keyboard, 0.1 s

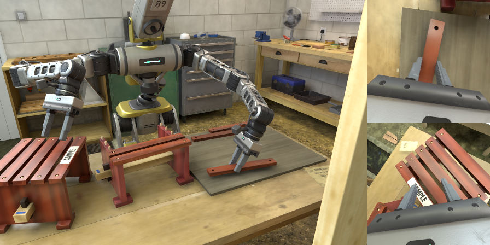R -399 353 767, -21 82 -53, -93 0 37, 60. L 180 538 878, -43 90 -12, -27 0 96, 33. Base. Camera 580, -1 38 92, 100 2 0

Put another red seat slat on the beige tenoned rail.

L> r20 x33
